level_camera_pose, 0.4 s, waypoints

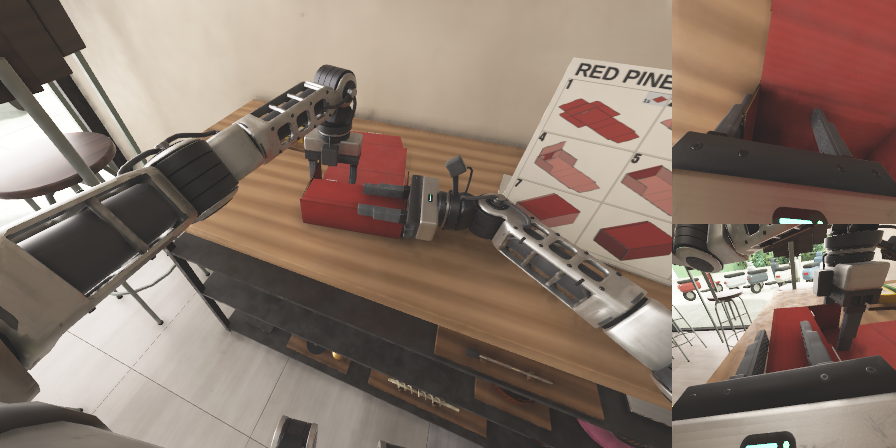R 57 320 364, -97 3 25, 24 -11 96, 42. L -7 379 479, -2 100 -4, 98 1 -20, 73. Base. Head 11 47. Camera 1254, 0 73 68, 100 0 0
R514580341403503525524489596042 L498595370498600496598501480073 B500500500 E500500

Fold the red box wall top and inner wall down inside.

R513582341404513523523496597042 L498599369494600494598505480075
